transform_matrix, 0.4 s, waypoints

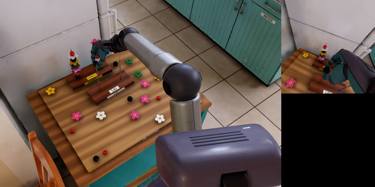R 666 4 245, 3 38 -93, 100 -1 3, 10, tips 15 29 125, 15 63 126, 6 45 63, -10 43 56, -22 42 50. Base. Camera -91 335 1141, 47 -35 -81, -58 -82 2
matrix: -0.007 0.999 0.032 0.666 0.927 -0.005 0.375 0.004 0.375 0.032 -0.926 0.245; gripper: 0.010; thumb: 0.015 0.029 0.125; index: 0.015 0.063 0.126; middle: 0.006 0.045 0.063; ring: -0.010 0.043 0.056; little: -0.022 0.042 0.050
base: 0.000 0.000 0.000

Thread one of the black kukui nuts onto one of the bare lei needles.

matrix: -0.006 0.999 0.032 0.666 0.927 -0.006 0.375 0.004 0.375 0.032 -0.926 0.149; gripper: 0.000; thumb: 0.016 0.038 0.123; index: 0.016 0.054 0.123; little: -0.021 0.041 0.051
